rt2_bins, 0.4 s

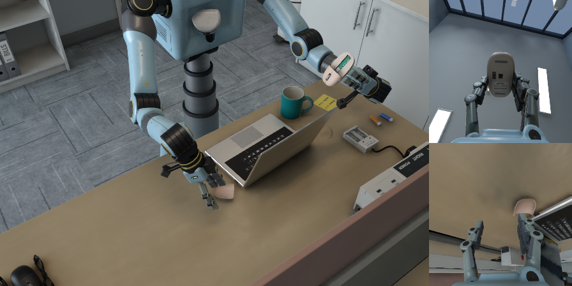R 641 -350 73, 27 31 -91, -75 66 0, 68. L 644 80 325, -8 -78 63, 98 -17 -8, 49. Camera 1274 -764 1022, -60 39 -70, 56 82 -2

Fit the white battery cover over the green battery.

0 99 158 107 128 132 130 89 128 128 128 128 128 128 147
